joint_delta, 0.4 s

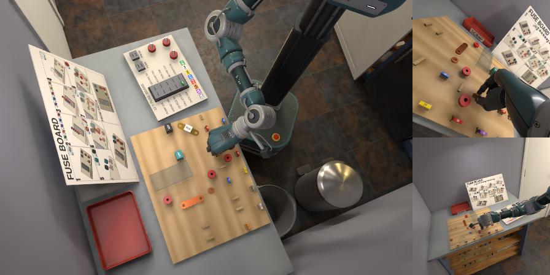R joints 23 28 -42 96 -5 -92 86, 535 -196 33, 4 -5 -100, 66 -75 6, 0, tips 15 38 124, 17 54 126, 7 44 73, -10 40 65, -21 39 58. Torso joints 872. Base. Camera 839 -220 1045, -32 -3 -95, -33 94 8

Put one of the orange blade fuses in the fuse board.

R524490520535505401517501t501508498i501491497m500500496r500500496l501500496 B500500500
